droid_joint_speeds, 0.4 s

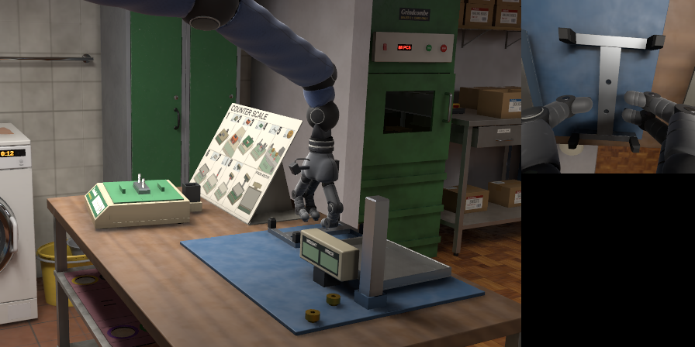R joints 82 15 -113 43 -67 12 37, 1001 -222 38, 0 -1 -100, 8 100 -1, 46, tips 0 -35 159, 15 33 160, -15 33 160. Torso joints 898. Base. Camera 44 -1461 493, 53 82 -21, 85 -53 3

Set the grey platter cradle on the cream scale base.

[-0.02, 0.02, 0.01, 0.03, 0.03, -0.02, 0.01, 0.70, 0.000, 0.000, 0.000, 0.000, 0.000, 0.000, 0.000, 0.000, 0.000, 0.000, 0.000, 0.000, 0.000]
